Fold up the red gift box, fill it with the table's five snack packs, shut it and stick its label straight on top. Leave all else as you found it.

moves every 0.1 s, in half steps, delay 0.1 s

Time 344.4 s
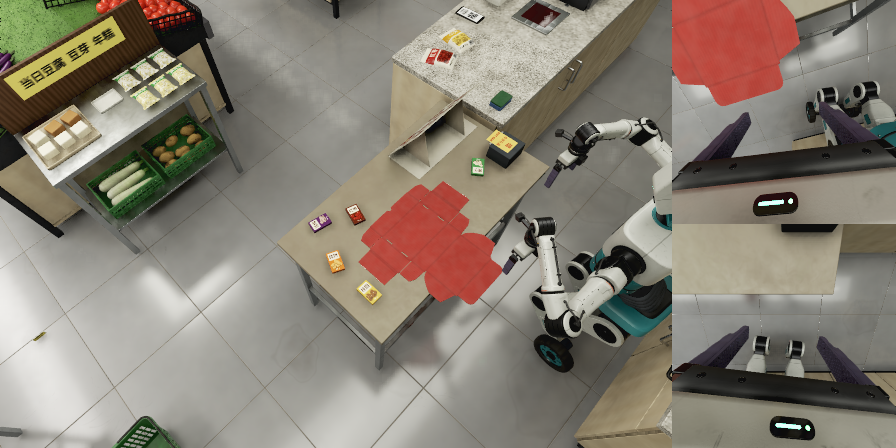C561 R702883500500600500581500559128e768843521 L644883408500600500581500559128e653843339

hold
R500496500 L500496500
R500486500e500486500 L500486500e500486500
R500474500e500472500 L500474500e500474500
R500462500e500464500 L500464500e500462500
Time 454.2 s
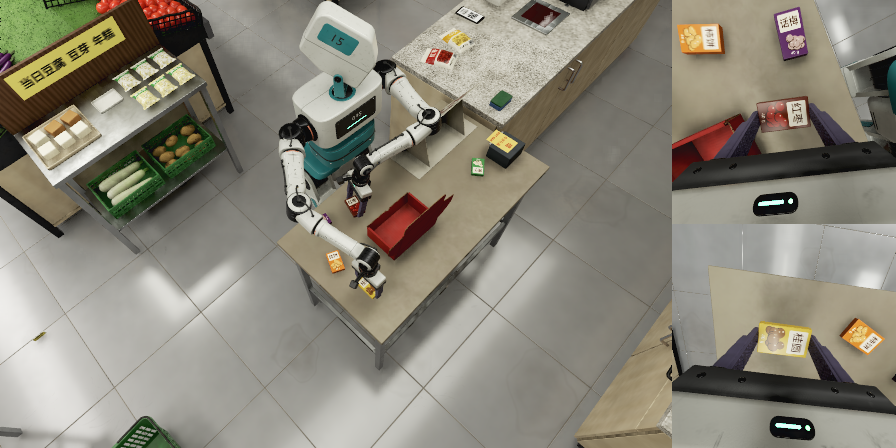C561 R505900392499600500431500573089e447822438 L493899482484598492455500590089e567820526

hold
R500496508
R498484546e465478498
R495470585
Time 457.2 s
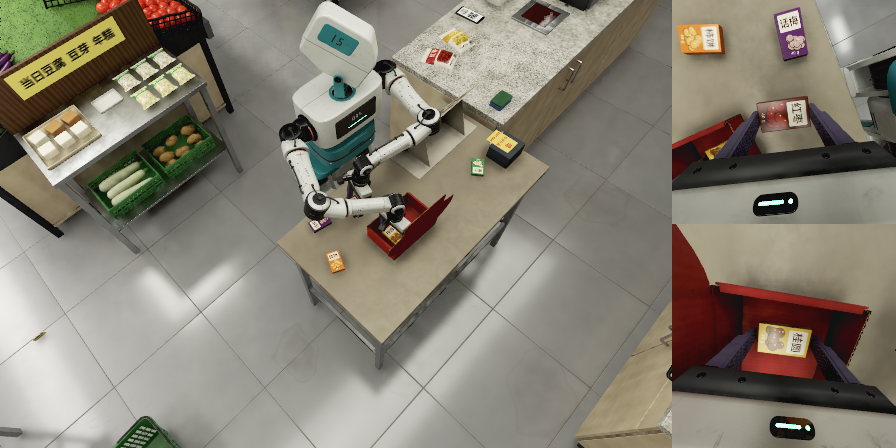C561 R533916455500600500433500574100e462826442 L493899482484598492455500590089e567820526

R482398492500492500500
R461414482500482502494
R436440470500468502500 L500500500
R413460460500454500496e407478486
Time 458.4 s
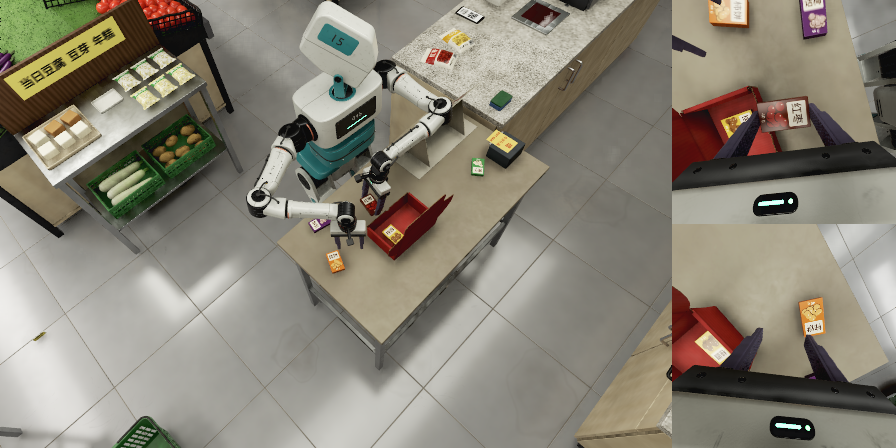C561 R486895433501600500400501498078e411818442 L513890478485598490448501585089e579815534

R438526471498466502500 L604498478502486498500
R479508488 L604514478500484498500e533504536
L602528481500484500500e528508531
L592534481500486500500e522522524
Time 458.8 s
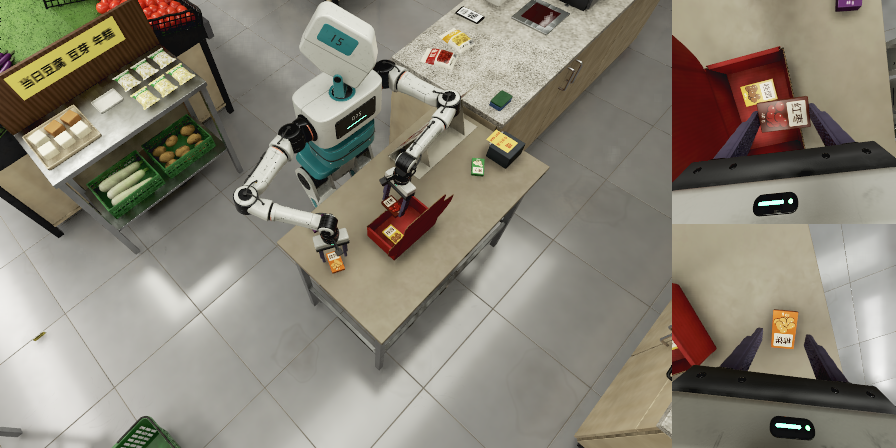C561 R472901426501600500404500473078e401821447 L536889474486599489438500579089e587815542

L563552488500490498500e514528515
L535570492
L518582496
L506584499
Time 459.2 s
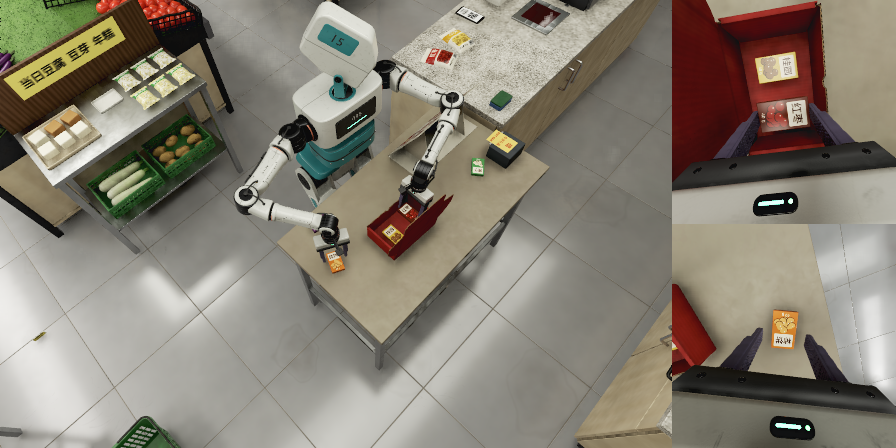C561 R472901426500600499404500473078e401821447 L551900471487599489433500574089e590821546

L500568500
L498542498
L500520500
hold
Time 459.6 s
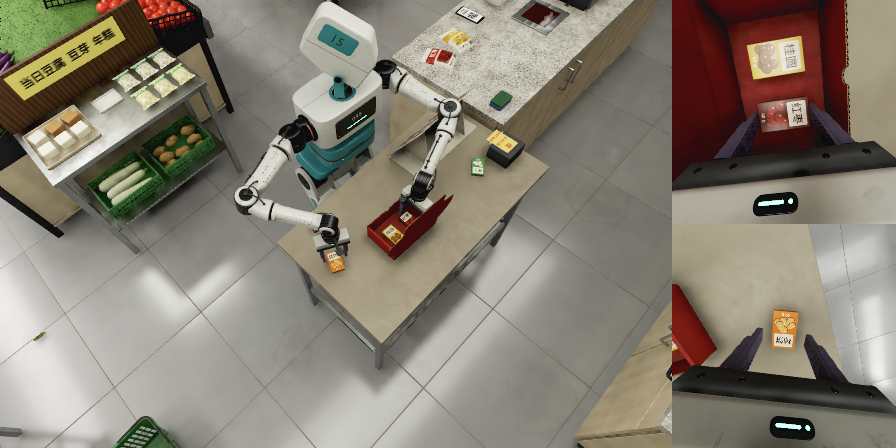C561 R472901426500600499404500473078e401821447 L551915470488599489433500574089e589830545

hold
hold
L498500500500500500514
L498500500500500500511
hold
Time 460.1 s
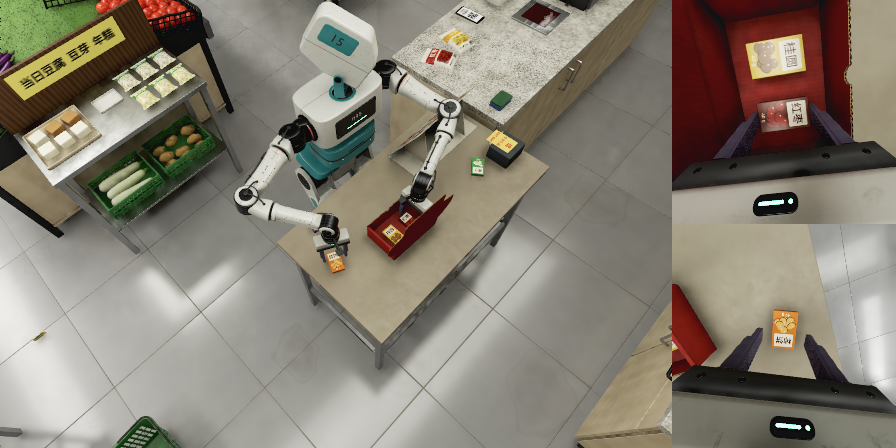C561 R472901426500600499404500473078e401821447 L551916470488599488433500574089e589830545

L500500500
hold
hold
R498506500 L500494500
R497538503500494500500e502502500 L500456500e505470503
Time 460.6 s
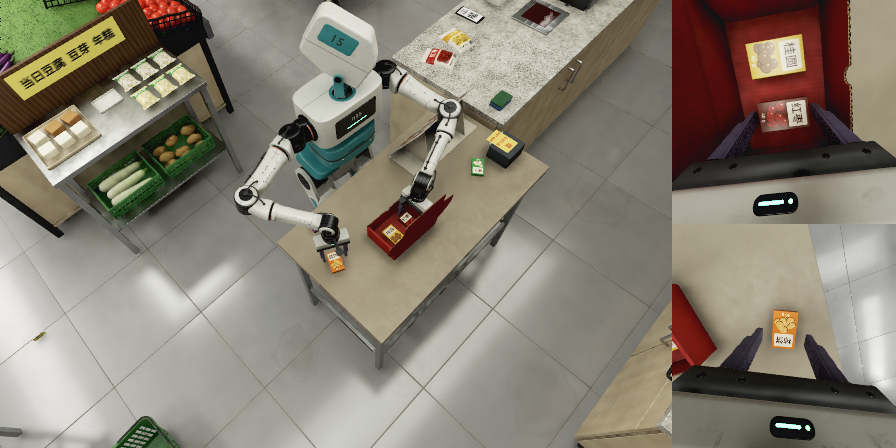C561 R472901426500600499404500473078e401821447 L551916470488599488433500574100e589830545

R495572507500488500494e507510496 L503412503e510448508
R497574505500490500500 L515402513500498500500e517446519
R498558500500496500462 L531418526502494500497e524454535
R500530500 L555444545504488499507
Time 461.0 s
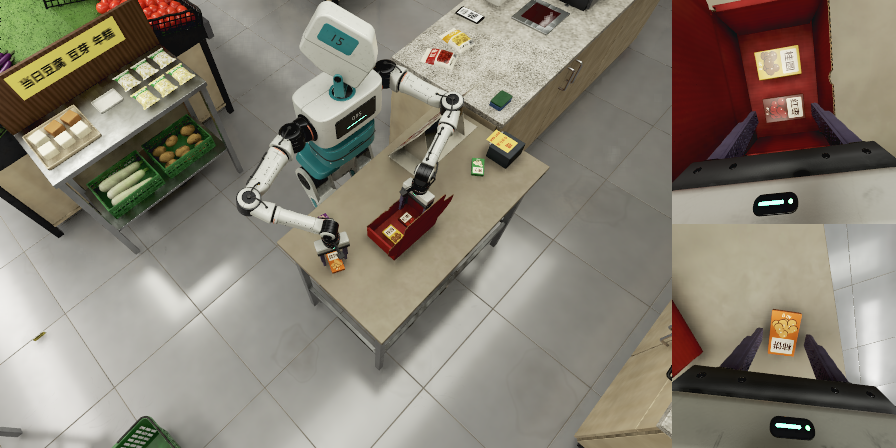C561 R471913427500600500405500468078e403823446 L552901472488599488432501574100e592821547

L573466561506482499504
R500500500 L584482571506480499500
L589486574505480497505e535486582
L591486576505480497500e529486582
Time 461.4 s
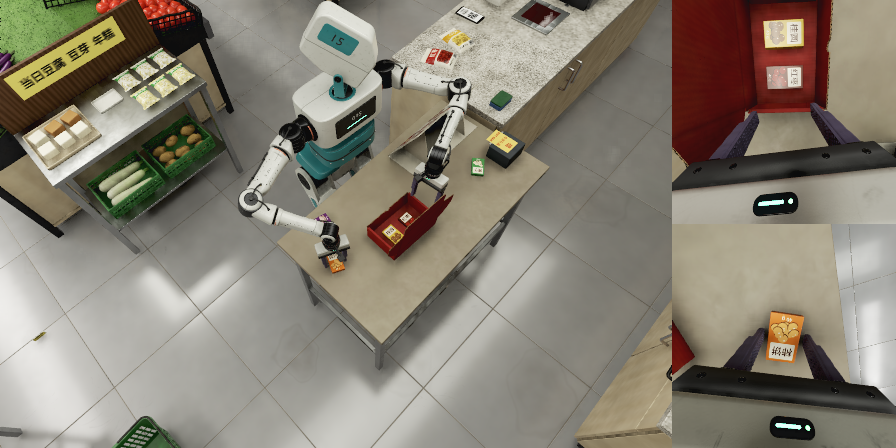C561 R471917427500600500405500467061e403824445 L567892484490599489424500565097e600816561

L591486576508480498497e522486579
L589490576508480498500
R500496500 L589498574507480496497
R500470500 L589508574505480497500
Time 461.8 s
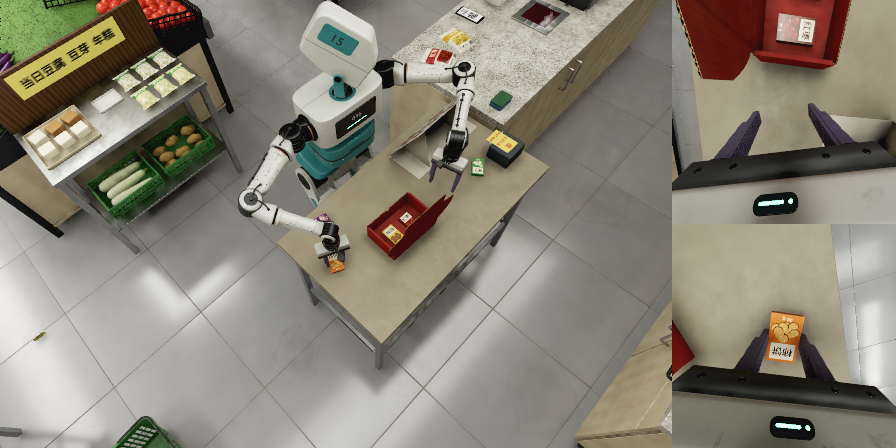C561 R471917427500600500405500468054e403824445 L587889501493599492415499552088e605814580

R500438500 L589518574505480497500
R500422502 L589526574505480497500e502508561
R500424502 L589528574505480497495e499506551
R500452500 L586528573505480497500e497512552
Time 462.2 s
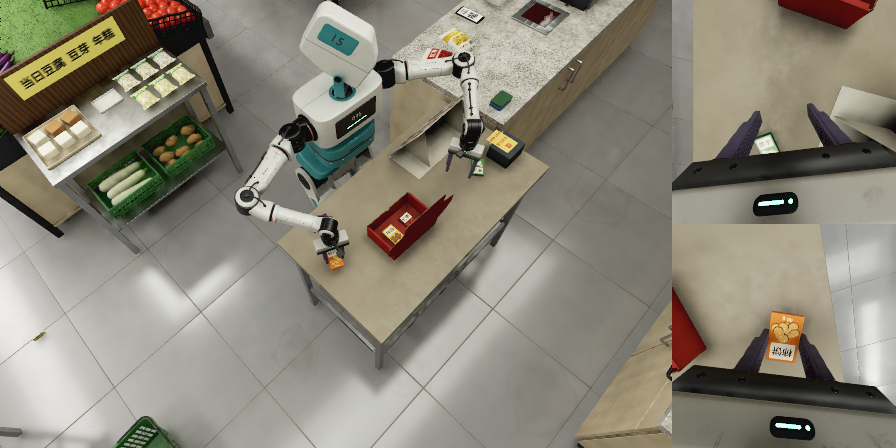C561 R471906427500600499405500468054e401822447 L607892517496600495408499538085e607816595

R498484498 L587528575505480497500e496514546
R500498500 L589530574505480497500e495510540
L583528569505482497500e496508528
L553516545503488497500
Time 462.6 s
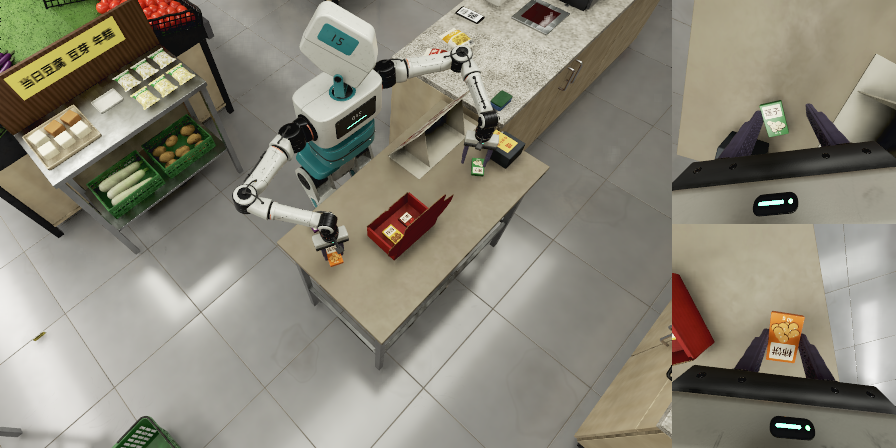C561 R471900427500600500405500468054e400820447 L626899534499600498403499524080e606819606

L518504516502496498503
hold
hold
hold
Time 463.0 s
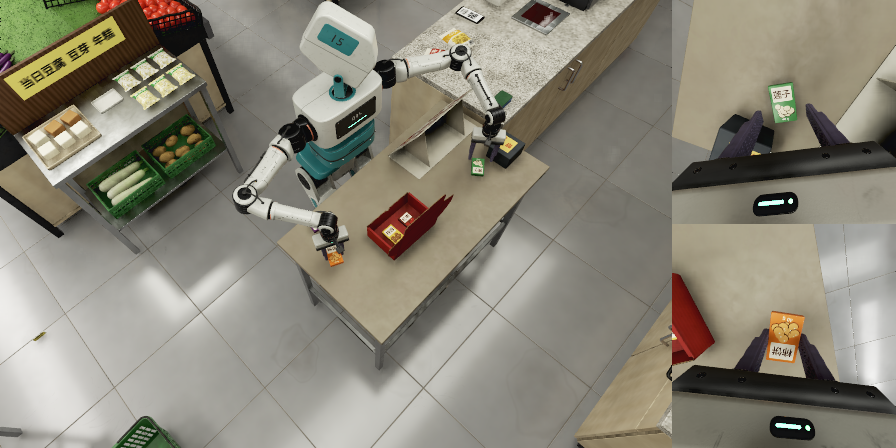C561 R471899427500600500405500468054e400820447 L633901539500600499402500519080e605819608

L500500500500500500495
hold
hold
R543482517500492500500 L500542500502500500505
R586464536500484500500e567482468 L500582498502498500490
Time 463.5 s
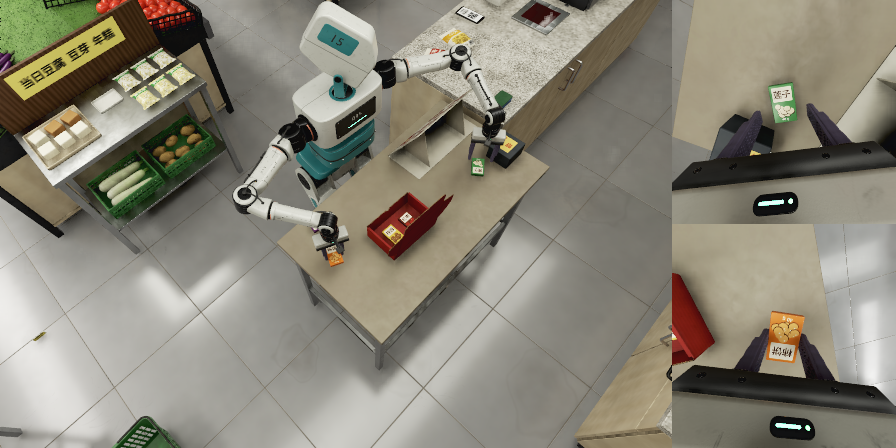C561 R471900427500600500405500467054e400820447 L633901539500600500402500519082e605819608

R604456544500482500500e587474466 L502582500
R602458544502482500500e588476472 L502556502498500498468
R598466543500480498500e596480478 L500528500
R600476545500480498500e597482484
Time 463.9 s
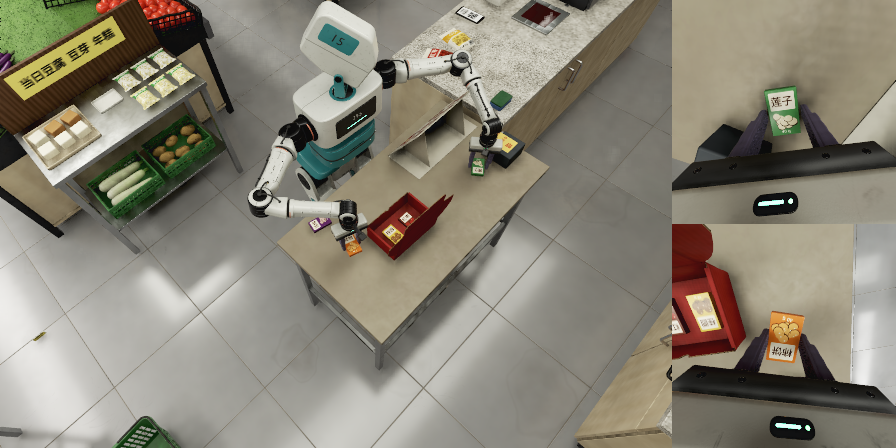C561 R492891436500600500410500456054e417816440 L633916539500600500402500518055e606824605

R605492546500480500500e605488491
R606508543500480500500 L498510500500500500500
R604520544502480498500
R602526542502482498500
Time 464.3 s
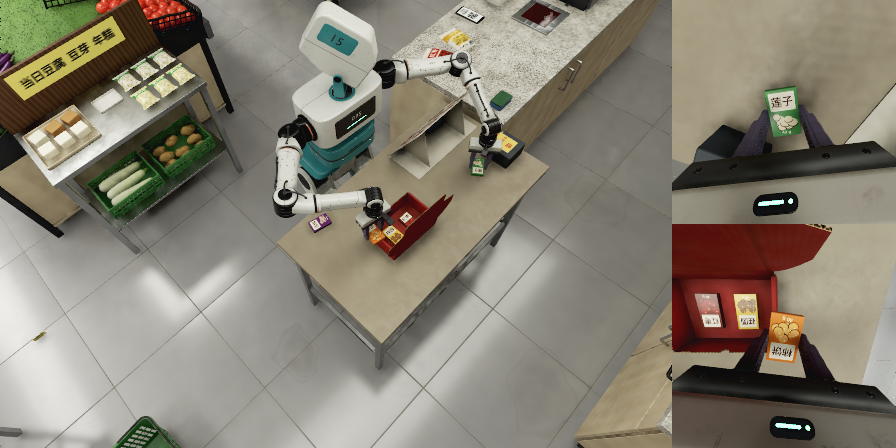C561 R514889446499600500418499442054e441813438 L633916539500600500402500518054e606824605

R584540534500484498500
R561556523500488498500 L498504500
R533574511 L498476500
R511584504 L498442498
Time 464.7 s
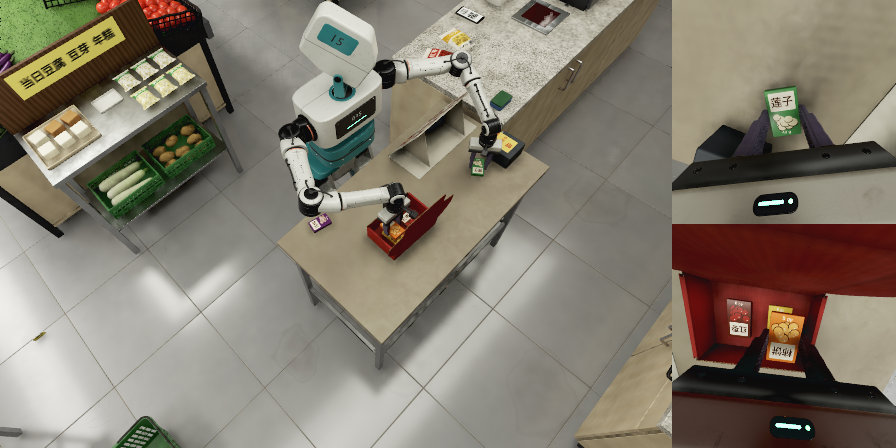C561 R532898454499600500426500433054e460818441 L633916539500600500402500518054e606824605

R500566500 L500420498
R500540498 L500424500
R500518500 L500454500
L500484500
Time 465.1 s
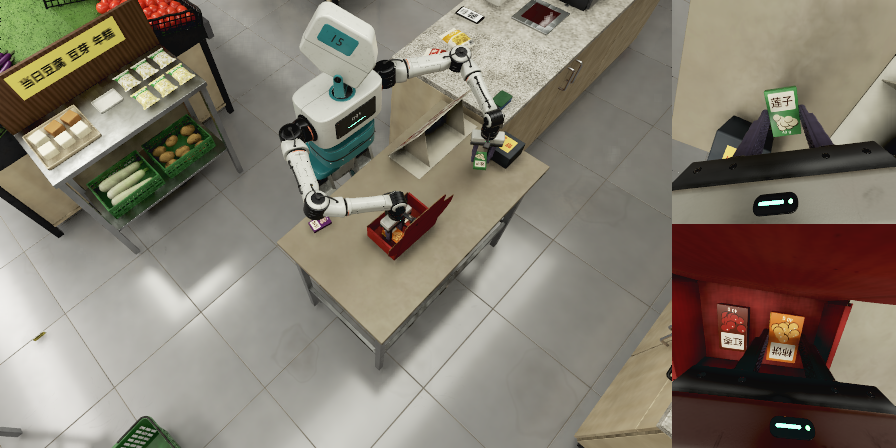C561 R534912454500600500426500433054e462825442 L633901539501600500402501518054e605820608

hold
L500500500
R500500500500500500514
hold
hold
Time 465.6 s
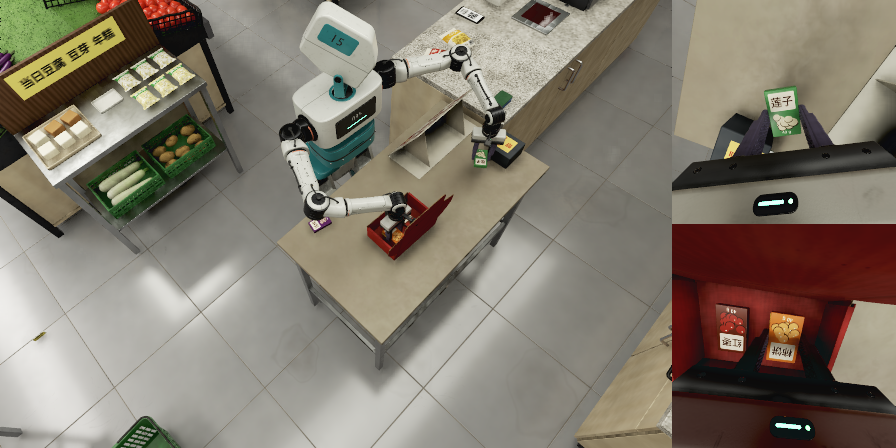C561 R534912454500600500426500433054e462826442 L633899539500600500402500518054e605820608

hold
R500494500 L493498495500498500500e500492498
R498454500e495470497 L464488469500488500500e502486483
R490416502500500500504 L431476440500478500500
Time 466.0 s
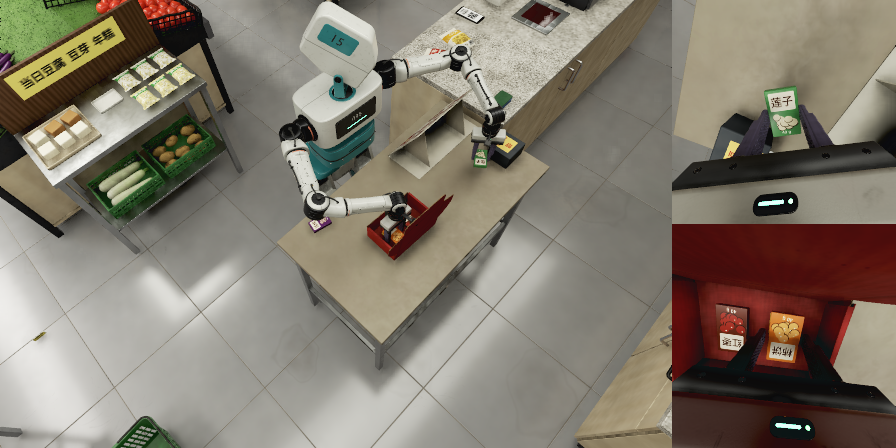C561 R534912454500600500426500433068e462826442 L633900539500600500402500517054e605819608

R469414507502502502500 L414472427500474500500
R443434513505504505506 L413472425500472500500
R420454518508506506500 L415472425500472502500e502480436
R401470525510508510507 L413472425500472502500
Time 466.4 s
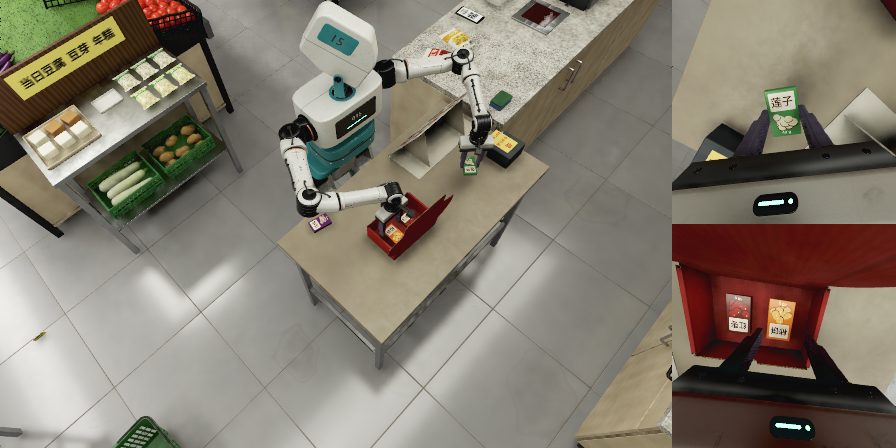C561 R527895456499600501425500434078e455816440 L616894524501600500400501499054e606816598

R391480527512508509500 L413474425498472500500
R389484527512508509506 L414476427498472500500
R389492527512508509500 L414486427498472502500e486488421
R392500529512510509507 L413496425500472502500e478486413
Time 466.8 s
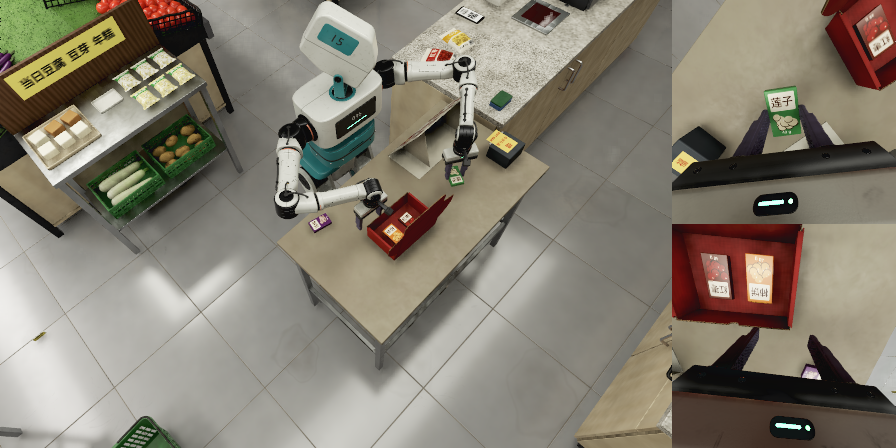C561 R505890461494599509421501438091e436815438 L597888508501600500403501477054e605813582

R389514527512510509500e407512515 L415506425500472500500
R391526527512508509506e408514521 L413512425498472500500
R393532526512508509500e408518527 L411514426498472500500
R393536526510508510506 L413514425498472500500
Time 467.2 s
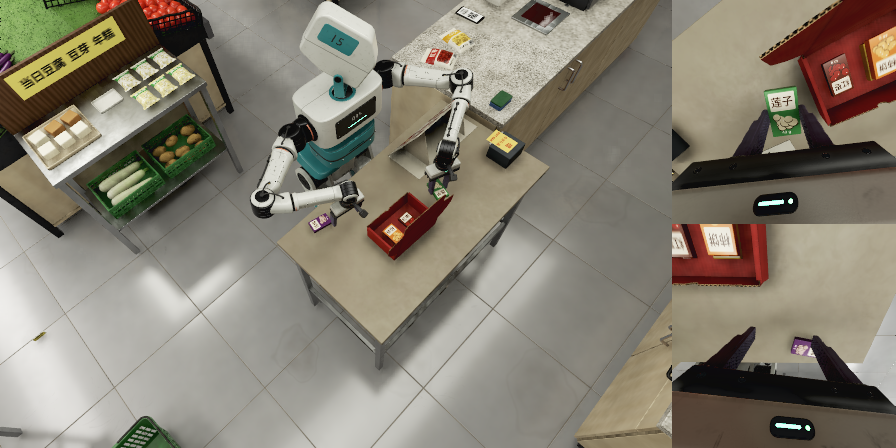C561 R481892467489598518417502444104e415817441 L578889492500600501410501457054e599811562

R391536527510508510500 L415516425498472500500
R399532527510508510500 L418522430498472500500
R440518516 L434534443498478498500
R481506504 L453550457498484498500
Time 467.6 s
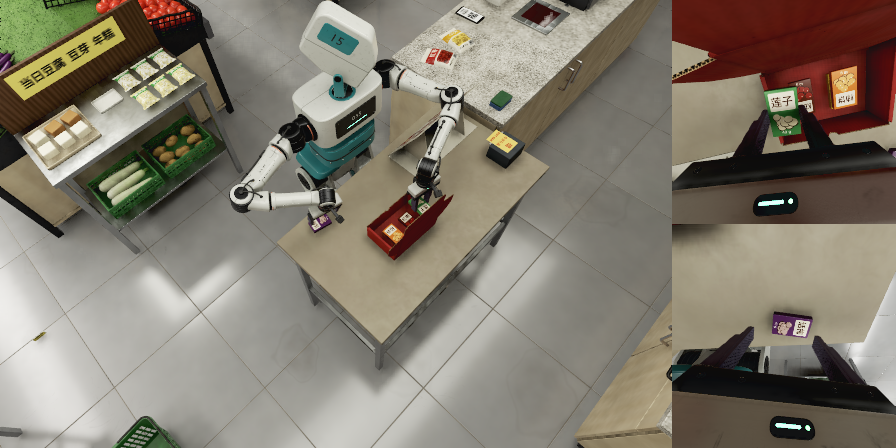C561 R458899473485595527414500450110e394822451 L559893476500600501421501438054e588814543

L476572477
L492582492e489540488
L500564498e495532495
L502538500e498520498
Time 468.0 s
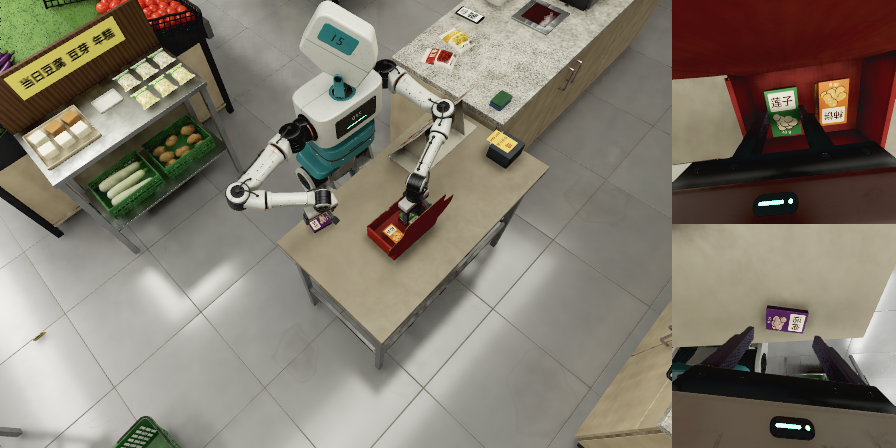C561 R455900474484595528414500450110e392822452 L552907470501600501426501433054e581822536

L500518502e500508500
L500514502500500500500
R500502500502500500500
hold
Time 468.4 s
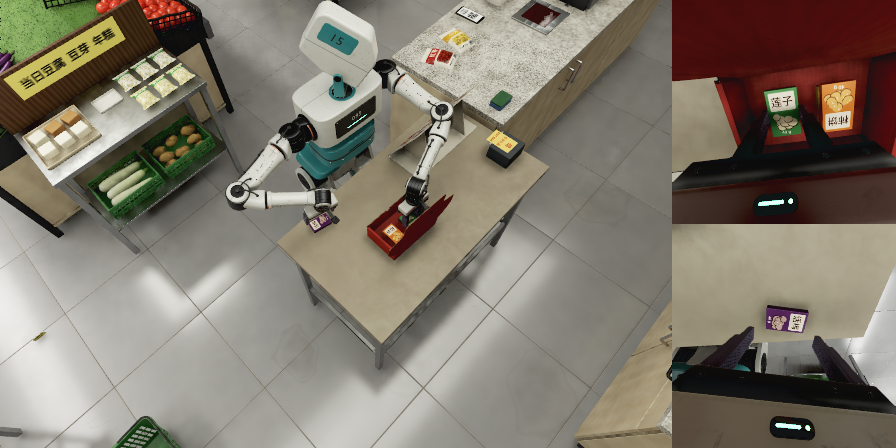C561 R455900474484595527414500450110e392822452 L552911469500600500426500433054e581824536

hold
R502500498
hold
R501500496
R503500495
hold
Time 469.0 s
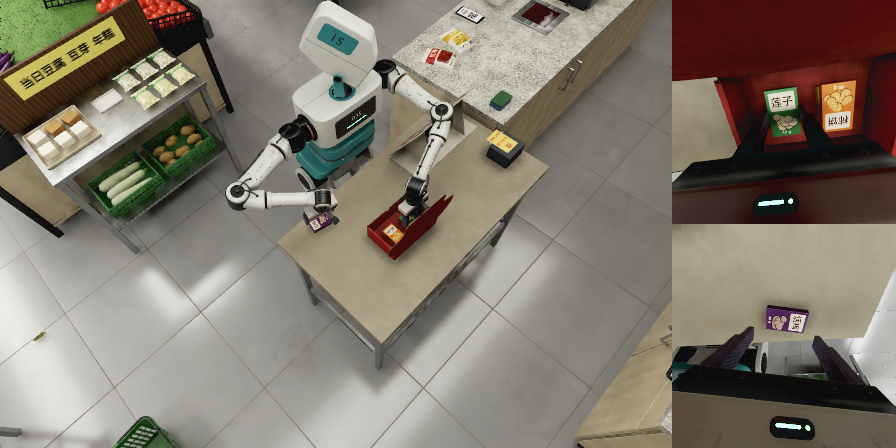C561 R455900474484595528414500450110e392822452 L552911469500600500426500433054e581824535

hold
hold
L500514502500500500515
L500514502500500500514
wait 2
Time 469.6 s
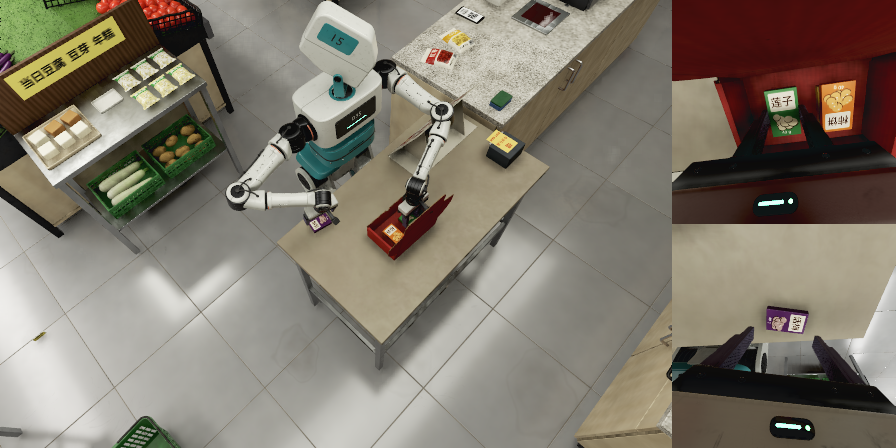C561 R455900473484595528414500450110e393822452 L552911469500600500426500433057e581824536

hold
hold
R498522498500498500500 L502472502
R493562497500494500500 L505426503
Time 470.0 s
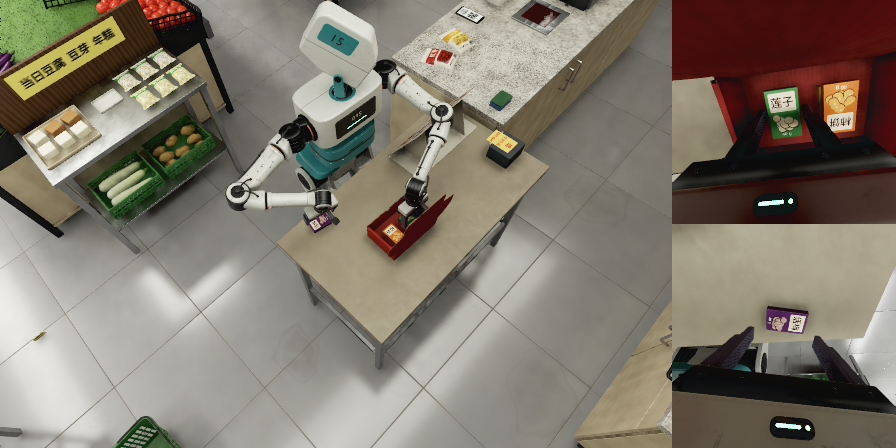C561 R456900473484595528414500450110e392822452 L552913470500600500426500433068e581825536

R493578497500494500494 L515404513500514500496
R496566499 L533412529500536500500e530446534
R500540500498500500464 L556430547502560500494
R500516500 L572446562502578500500
